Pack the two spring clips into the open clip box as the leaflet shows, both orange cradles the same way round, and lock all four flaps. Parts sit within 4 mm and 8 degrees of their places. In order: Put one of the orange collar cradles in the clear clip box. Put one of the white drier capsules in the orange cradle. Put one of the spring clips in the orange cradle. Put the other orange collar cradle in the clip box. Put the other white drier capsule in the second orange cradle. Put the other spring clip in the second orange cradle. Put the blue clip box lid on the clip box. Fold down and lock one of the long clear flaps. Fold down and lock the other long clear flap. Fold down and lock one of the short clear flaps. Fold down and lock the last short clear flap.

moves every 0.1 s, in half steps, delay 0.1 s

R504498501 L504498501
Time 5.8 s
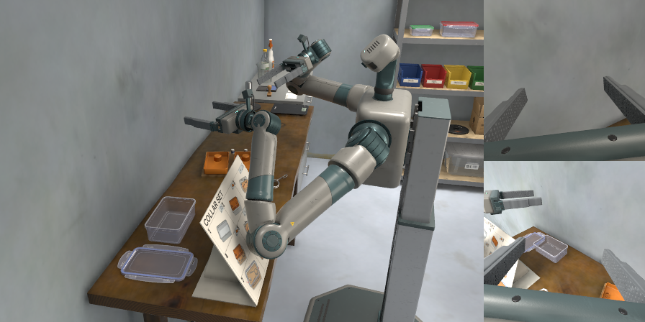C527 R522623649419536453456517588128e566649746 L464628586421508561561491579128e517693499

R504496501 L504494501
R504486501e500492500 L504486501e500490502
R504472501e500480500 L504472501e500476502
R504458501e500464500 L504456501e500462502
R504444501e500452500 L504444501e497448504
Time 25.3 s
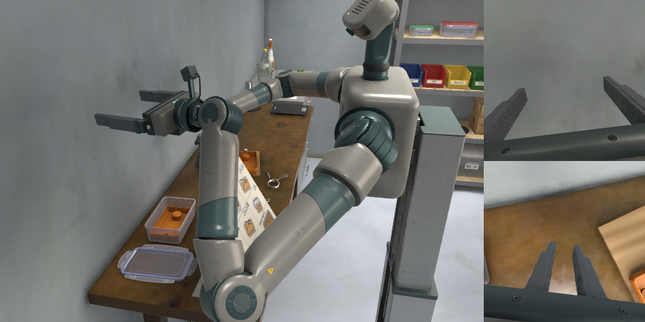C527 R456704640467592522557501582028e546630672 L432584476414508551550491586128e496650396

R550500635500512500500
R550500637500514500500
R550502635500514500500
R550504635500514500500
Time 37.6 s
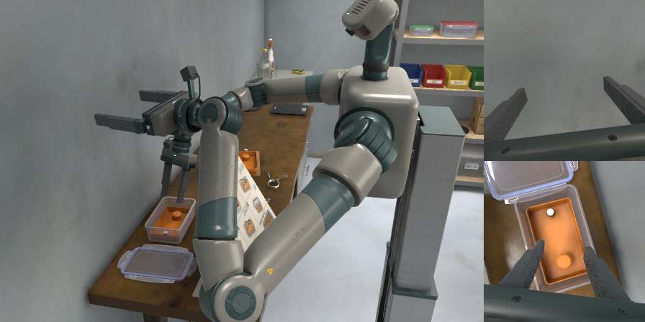C527 R436706579479593471419500558066e516631648 L432585476414508551550491586128e496650396

R589502612502526498500
R602506598503526496500e595486581
R615510580503526496500
R626514566503526496500
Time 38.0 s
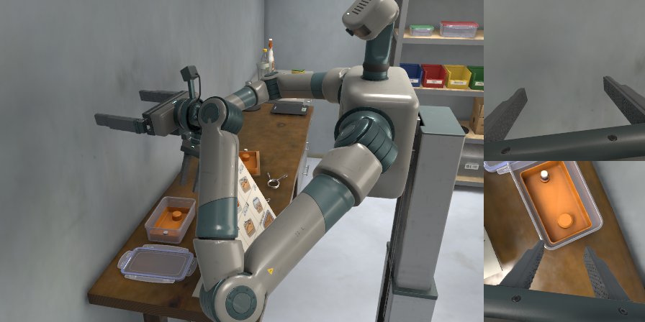C527 R450707597475594476428499570066e532629663 L432584476414508551550491586128e496650396

R633516549501524496500
R638518534501524496500
R641522520501524496500
R641524508503526496500
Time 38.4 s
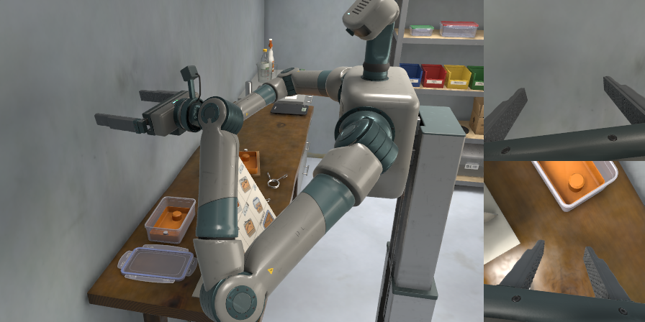C527 R472710605473594480439500579066e549629674 L432584476414508551550491586128e496650396

R638530501503526494500e574506528
R631534496501526494500
R610536498501522496500
R586534500501518496500
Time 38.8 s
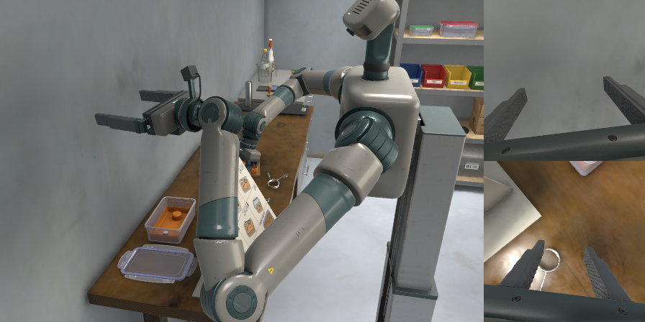C527 R494715606473595485452500588066e563630679 L432584476414508551550491586128e496650397

R553524502500512498500
hold
hold
hold
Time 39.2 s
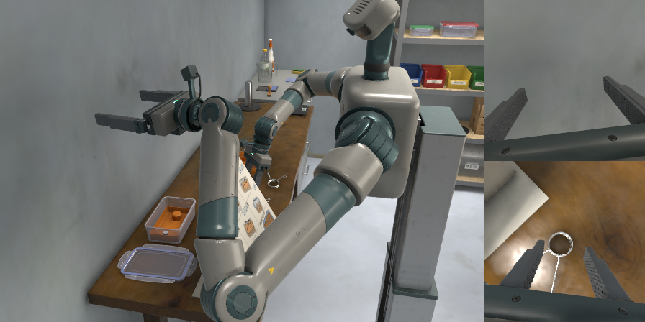C527 R502719606473595487458500591066e569632680 L432584476414508551550491586128e496650397

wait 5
R502500498
hold
hold
R502498498
hold
hold
R494522491500496500500
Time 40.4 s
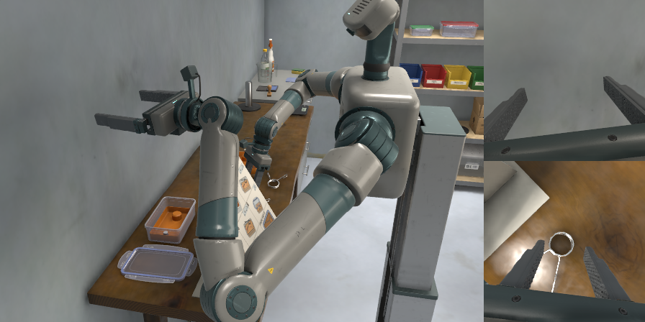C527 R502719606473595487458500591066e569632680 L432584476414508551550491586128e496650397

R489544484500492500500
R491562484500492500500
R496564491500494500500
R501546496
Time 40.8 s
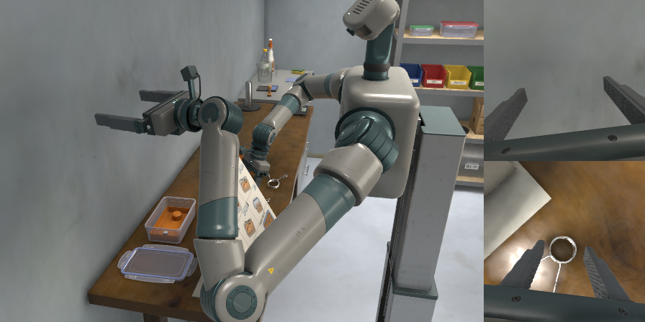C527 R500726603474596486455500589066e567636678 L432585476414508550550491586128e496650397

R502524498
hold
hold
hold
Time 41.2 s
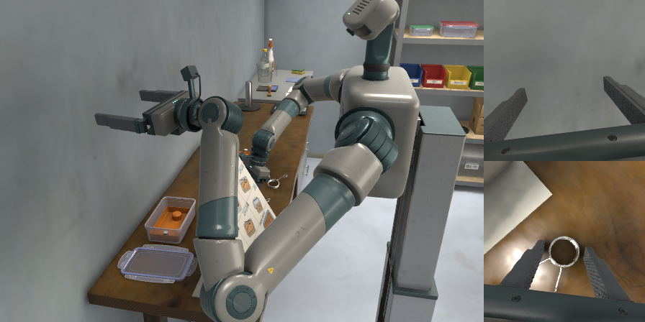C527 R500731603474596486454500589066e566639677 L432584476414508551550491586128e496650397

hold
R502500500500500500460
R502500500500500500460
R502498500500500500460
R502498500500500500490
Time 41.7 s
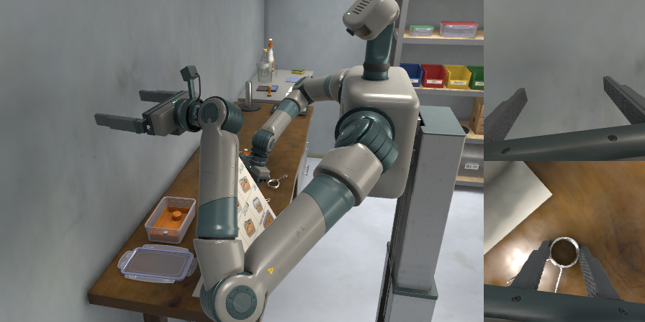C527 R500731603474595486454501589050e566639677 L432585476414508551550491586128e496650397

R502488500500500500490
R502470500500500500490e495482503
R499454508500508500500e499474508
R492444521500518500500
R480438543500530500500
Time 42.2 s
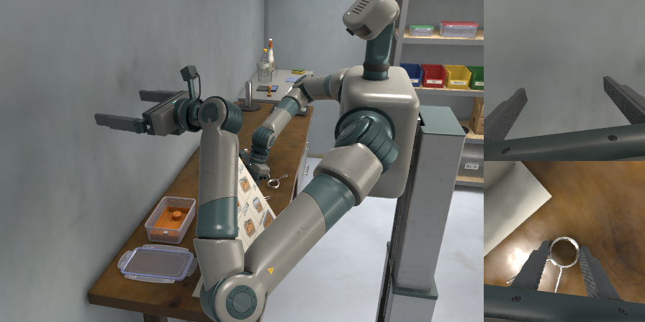C527 R500727604474595486455501589050e566637678 L432584476414508551550491586128e496650397

R467430567502540500500
R456426583502546500500
R448424594500548500500
R441424597500548500500
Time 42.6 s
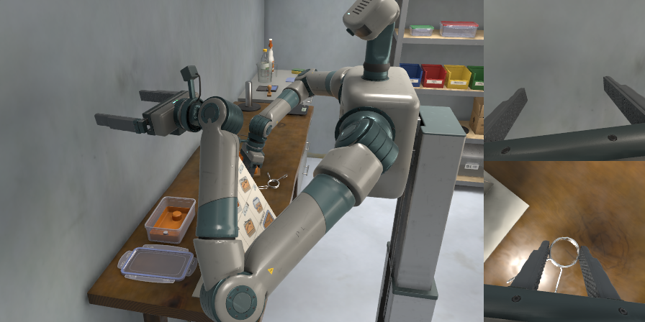C527 R495717613472596492473500596050e569631680 L432584476414508551550491586128e496650397

R436424594500548500500
R429426589502548500500e481466503
R422430579502550500500
R415434564502550502500
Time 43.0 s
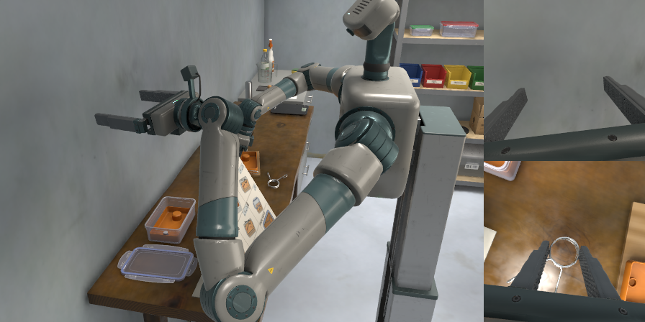C527 R485705629471596500500501600050e570625682 L432584476414508551550491586128e496650397

R410442546502550500500
R407456517502548500500
R407468487502548500500
R413486453502548500500
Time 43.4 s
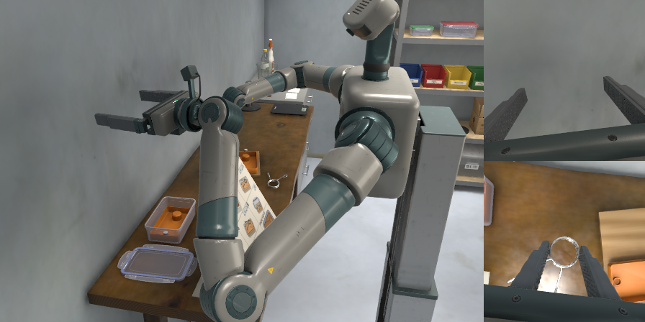C527 R470695637472596508528500596050e560623679 L432584477414508550550491586128e496650397

R422500429502548502500e378520435
R432514408502548502500e378524424
R442522394500548502500
R450530385500548502500
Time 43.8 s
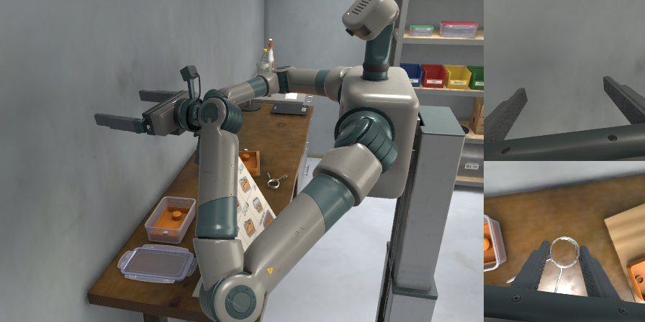C527 R456695628475596516554500584050e541626670 L432585476414508550550491586128e496650397

R459536379500548500500
R464540377502548500500
R468542376500548500500
R470544378500548502500
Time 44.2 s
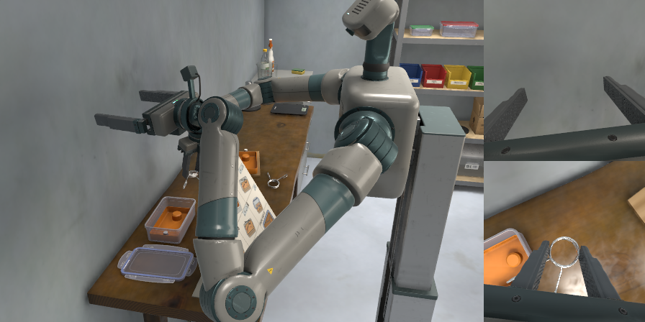C527 R448701609481596522575500566050e522632654 L432585476414508550550491586128e496650396

R472544385500548502500
R475538404500544502500
R481530429500536500500
R488518457500524500500
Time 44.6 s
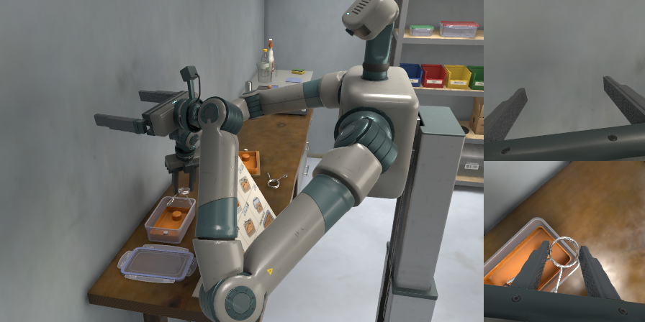C527 R443708590487596527590500544050e509640635 L432585476414508550550491586128e496650396

R494508479500514502500
hold
hold
hold
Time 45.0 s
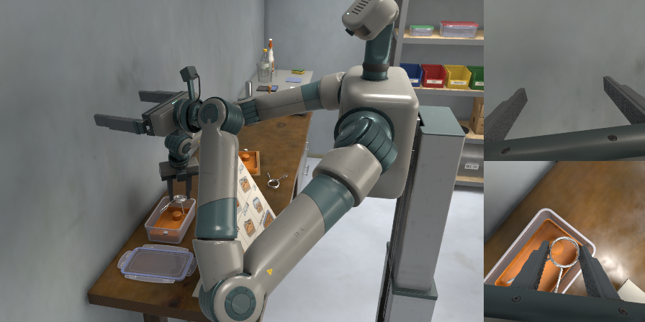C527 R441711584490595528594500533050e506642628 L432585476414508550550491586128e496650397

hold
R488504498500502500500
R474514495500504500500
R474530495
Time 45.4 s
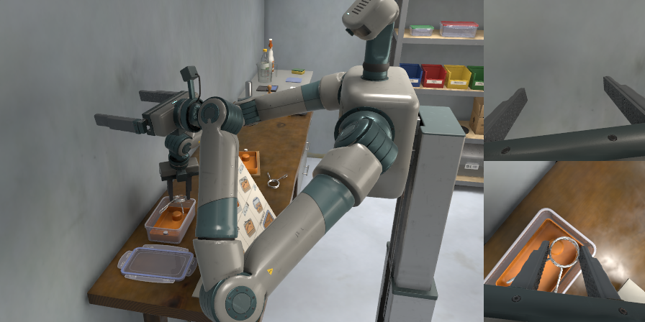C527 R440711584490595528594500533050e506642627 L432585476414508551550491586128e496650396

R484548497
R494568499500502502500
R502580502
R504572503
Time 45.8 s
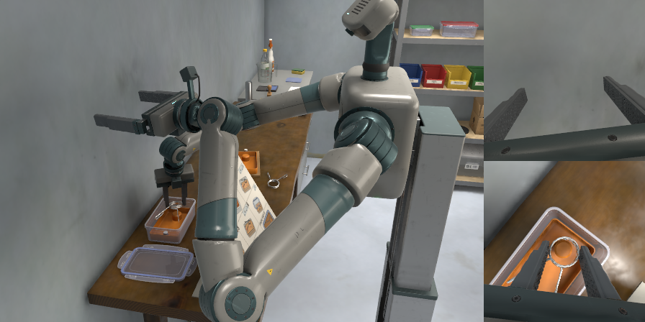C527 R437718583491595528595500531050e505645623 L432585476414508550550490586128e496650396

R504556503
R502532502
hold
hold
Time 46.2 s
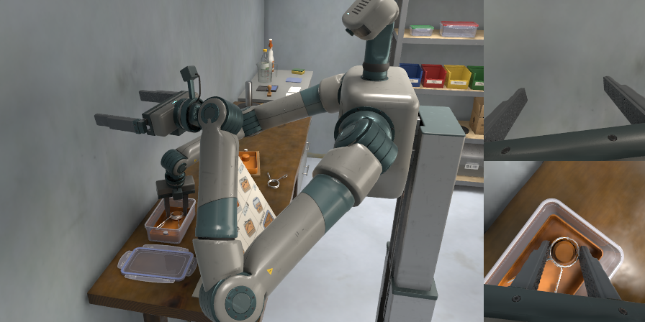C527 R437729584491595528595500531050e506650620 L432585476414508551550491586128e496650396

hold
R504498501
hold
R504498501500500500510
R504498503500500500506
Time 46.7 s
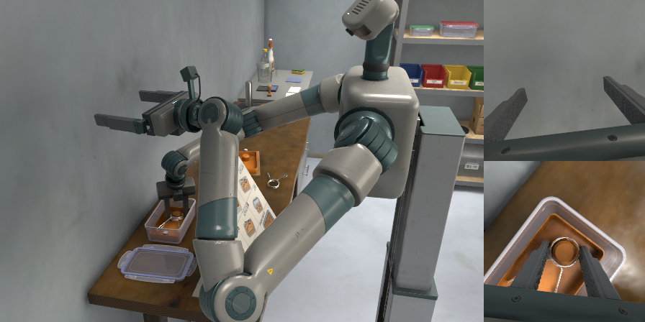C527 R437730583490595528595500531052e506651620 L432585476414508551550491586128e496650396

hold
hold
R502486500
R502462500e491476504
R502432500
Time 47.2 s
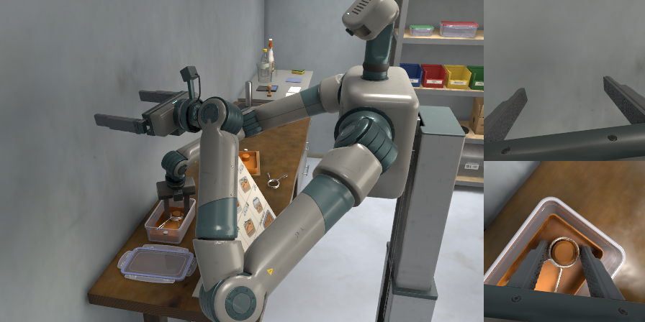C527 R437729584491595528595500531056e506651621 L432585476414508551550491586128e496650396

R502404502
R512392512500492500490
R526396533500482500500
R548412560500474498500
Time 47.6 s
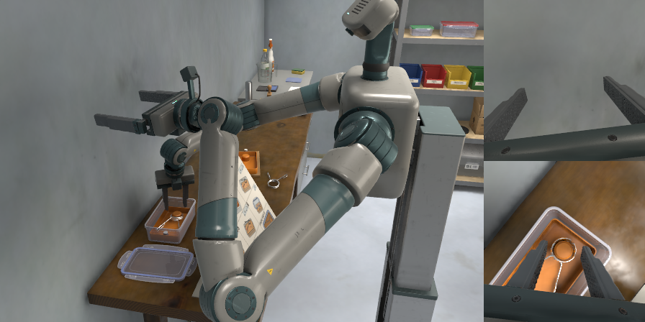C527 R437716584490595528595501532047e505644624 L432585476414508551550491586128e496650396

R566426581500470498500
R579438598502468498500
R586448605502470500500
R588454608502470500500
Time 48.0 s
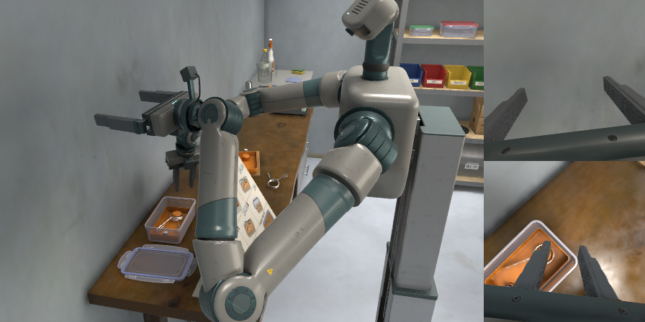C527 R446703595485595527589501546046e512637641 L432585476414508551550491586128e496650397

R589458610500472500500
R591460610500472498500
R593462613500472498500e619458603
R593464611500472498500e627456597
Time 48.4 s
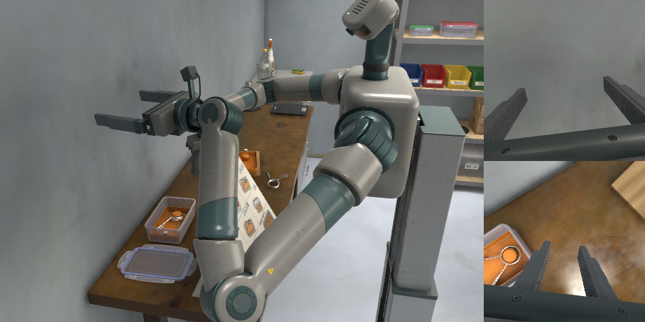C527 R460696613480595524580501561046e529631660 L432585476414508551550491586128e496650396

R593466611502472500500e634456588
R591468610500474500500e642456579
R591468610502474500500
R591468610500474500500
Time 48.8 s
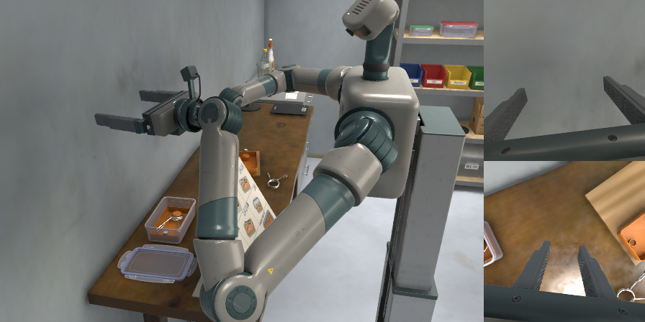C527 R475690631476595522569501573046e552624676 L432585476414508551550491586128e496650396

R592470609500474500500
R592470609500472500500
R592472609502472500500
R593472611502472500500
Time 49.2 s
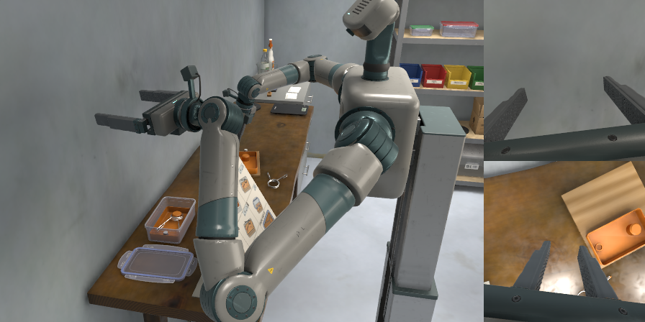C527 R489685649473595518557501582046e578617685 L432584476414508551550491586128e496650397

R593474611502474500500
R591474610502472500500
R592474609500472502500
R592476609500470502500
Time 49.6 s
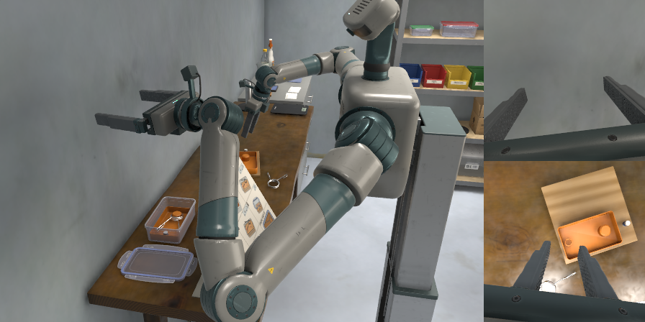C527 R504681667470594514543500590046e604609686 L432584477414508551550491586128e496650397

R592478609502470502500
R584484597502470500500e598474475
R571490580502472500500e575480477
R549496556502478502500
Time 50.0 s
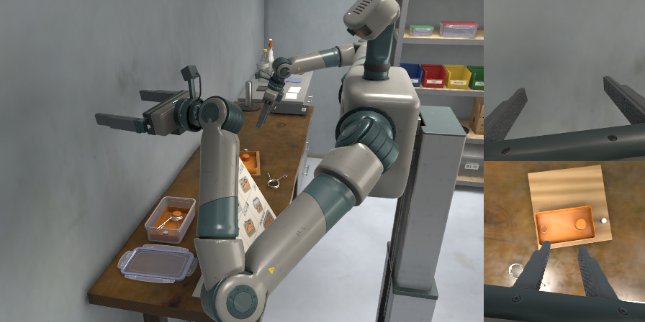C527 R519678685468594509527500596046e625602682 L432584477414508551550491586128e496650397

R529498530
hold
hold
R502498498
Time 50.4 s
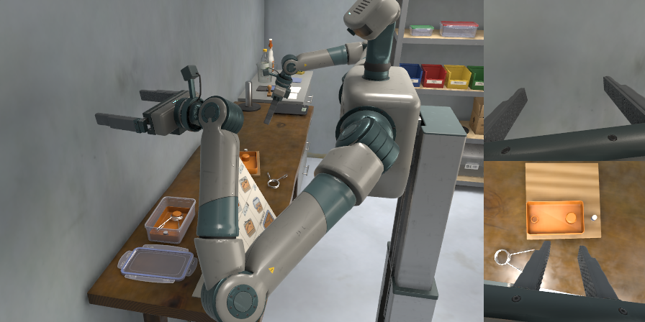C527 R525678692466594506518500598046e632600680 L432584477414508551550491586128e496650397

hold
R498500500500500500497
R483508505
R463518512500502500500
R439536519500504500500
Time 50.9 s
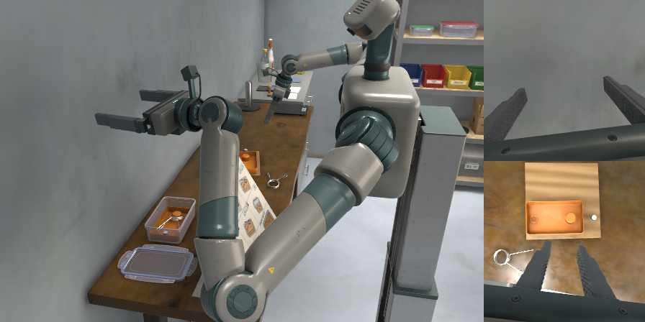C527 R525678693466594506518500598043e631600680 L432584477414508551550491586128e496650397

R422552526500504502500
R418572527502506502500
R422586526
R433598522502504502500
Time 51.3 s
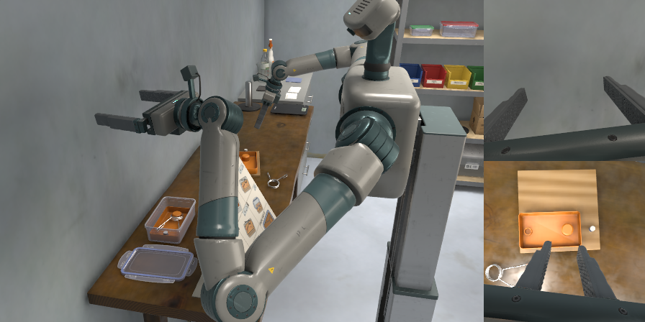C527 R513686697466594506520501598043e619605684 L432585477414508550550491586128e496650397

R446606518501504504500
R459614515
R472618511
R483618505
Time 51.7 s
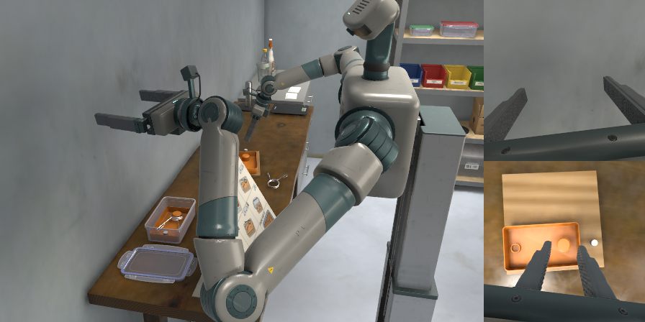C527 R503704701465593507522501598043e606611686 L432584477414508551550491586128e496650397

R491612502
R498594500
R502568498
R502538498
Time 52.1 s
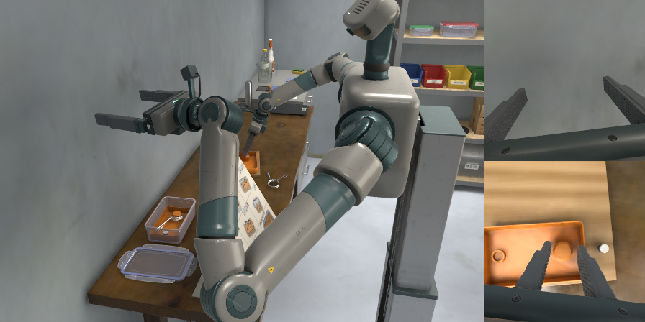C527 R500723701465593507522501598043e598618686 L432584477414508551550491586128e496650397

hold
R500504498
hold
hold
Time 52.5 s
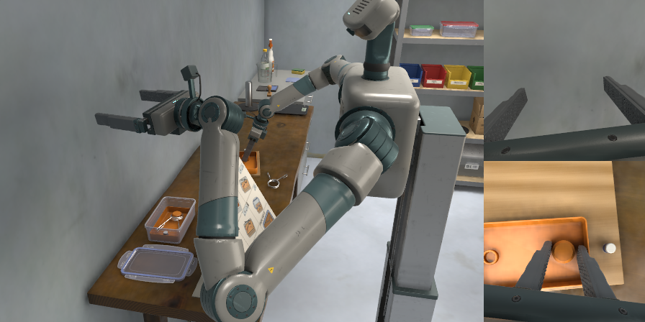C527 R500728701464593508522501598043e596620685 L432584477414508551550491586128e496650397

hold
hold
hold
R503496496
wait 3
R500496498500500500460
R500496498500500500460
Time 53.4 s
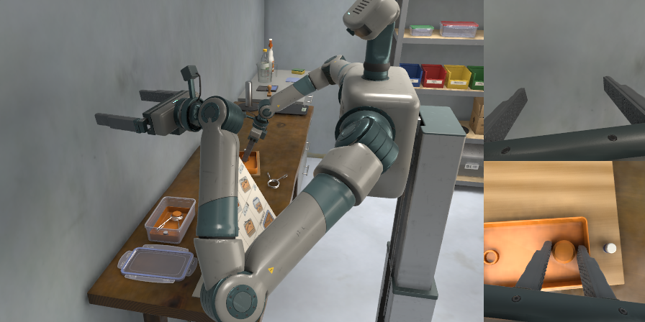C527 R500728701464593508522500598043e596620685 L432584477414508551550491586128e496650397

R500496498500500500465
hold
R502486498
R502464498
R498444489502502500500
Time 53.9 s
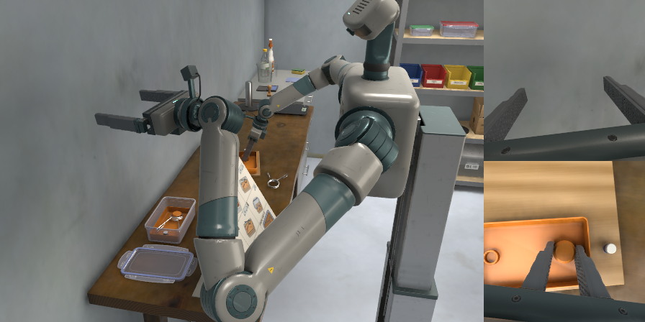C527 R500728701465593508522500598034e596620685 L432584477414508551550491586128e496650397

R491430474
R477430447500504500500
R464438420500506500500e484492501
R450450395e459500501
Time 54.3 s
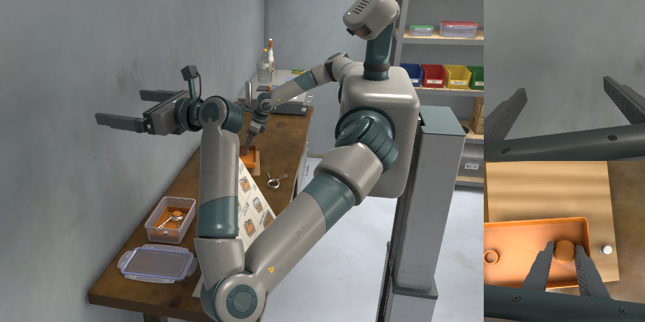C527 R499718698464593509523500597034e599617686 L432584477414508550550491586128e496650397

R443462382500506500500
R441470377
R440476373498504500500
R440478373500504500500
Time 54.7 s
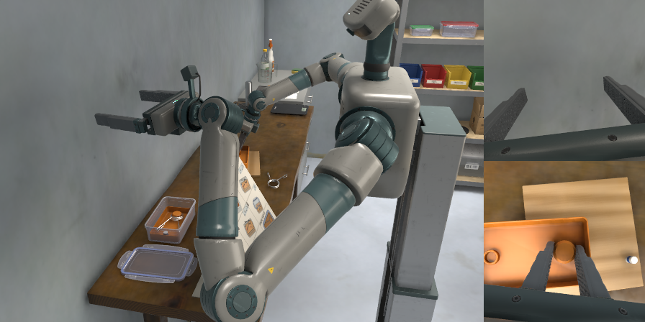C527 R490711680465593510527500596034e592617686 L432585477414508550550491586128e496650397

R442480373500504500500
R440482373500504502500e404524482
R440486373500504502500
R440488373498504500500
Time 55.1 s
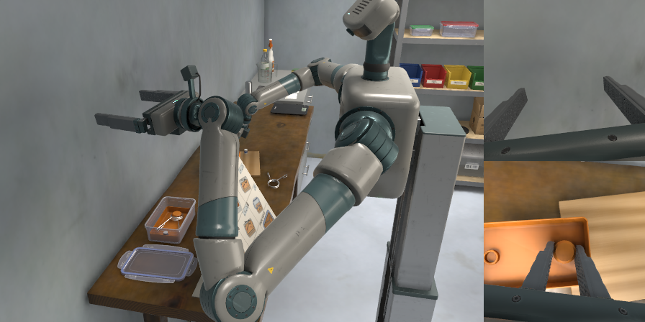C527 R478708657465593511529500596034e575623683 L432584477414508550550491586128e496650397

R440490373498504500500
R440490373500504500500
R442492373500506500500
R442492371e381528441
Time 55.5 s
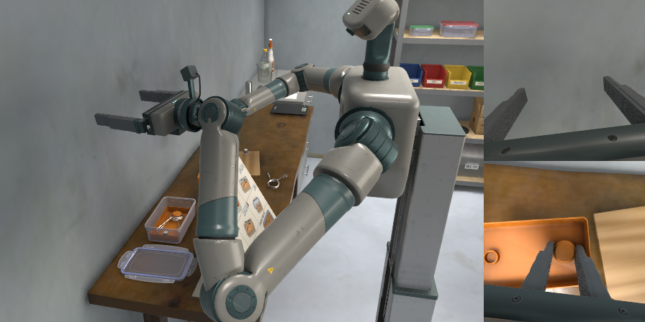C527 R469707639466593511531500595034e561627679 L432585476414508550550491586128e496650397

R440494373500504502500e382524435
R440494373500504502500
R440496373500504502500
R440498373500506500500
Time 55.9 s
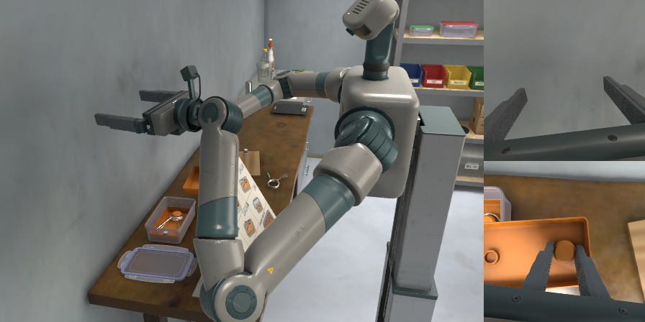C527 R459706619466593512534500594034e542631669 L432585476414508550550491586128e496650397

R442502373
R442506375500504500500e398522402
R443508378500504502500e403518397
R449512389500506502500
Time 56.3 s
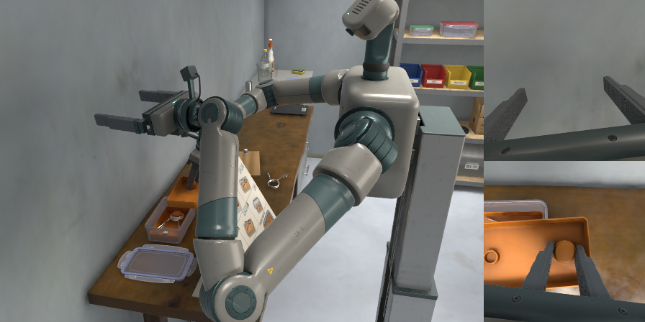C527 R448707598467593513536500593034e525636655 L432585476414508550550491586128e496650397

R460516409
R473514438
R486508467
hold
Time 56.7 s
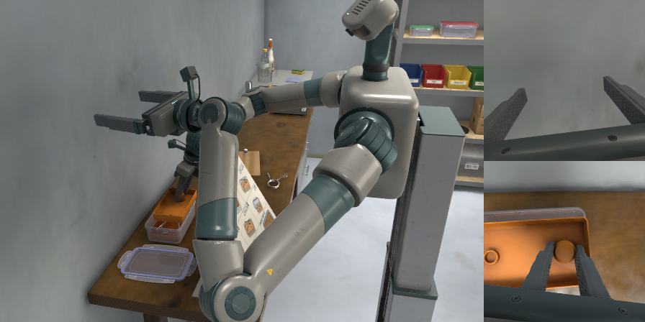C527 R440710582467593514539500592034e513638641 L432585476414508550550490586128e496650396

hold
hold
hold
hold
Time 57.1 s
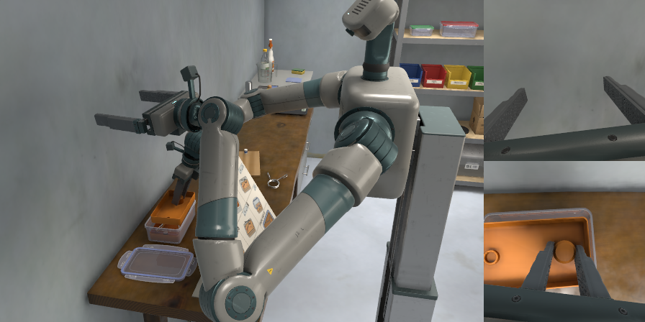C527 R440710580466593514539500592034e512639639 L432585476414508551550491586128e496650396

R504498501500502500500
R497502508
R483510515500500502500
R478526520
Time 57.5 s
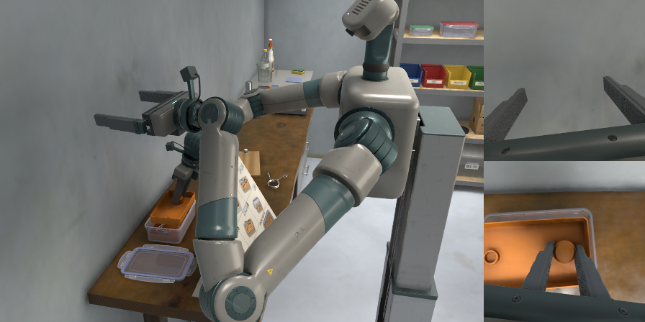C527 R439710580466593514539500592034e512639639 L432585476414508551550491586128e496650396

R483548515
R492560509
R497558504
R502544502
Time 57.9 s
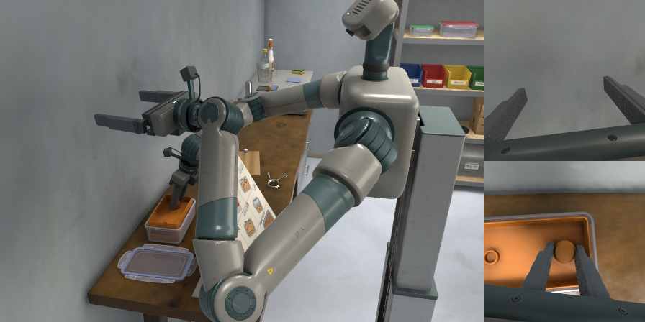C527 R436718582466593514539500592034e513642638 L432585476414508551550491586128e496650396

hold
hold
R504502503498500500500
hold
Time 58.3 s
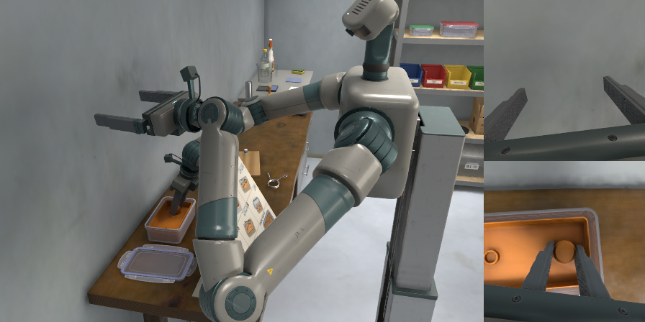C527 R436723582466593514539501592034e513645637 L432585476414508551550491586128e496650396

hold
R502498500500500500510
R502498500500500500509
hold
